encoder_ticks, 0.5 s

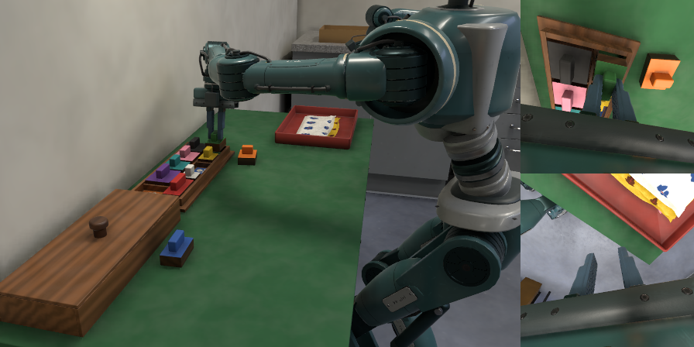R joints 96 82 -88 130 -84 95 -21, 328 -324 140, 0 1 -100, 93 -35 0, 31. L joints 84 15 -85 60 80 -99 -24, 566 126 70, -7 16 -99, -93 -37 0, 15. Torso joints 315. Base. Camera -250 1059 490, 54 -75 -40, -81 -58 0
3142,2981,1043,3522,1090,3130,1805,31,3003,2219,1076,2730,2954,925,1775,15,315,0,0,2048

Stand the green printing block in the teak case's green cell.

3142,2981,1043,3522,1090,3130,1805,31,2994,2218,1074,2725,2949,934,1767,0,315,0,0,2048
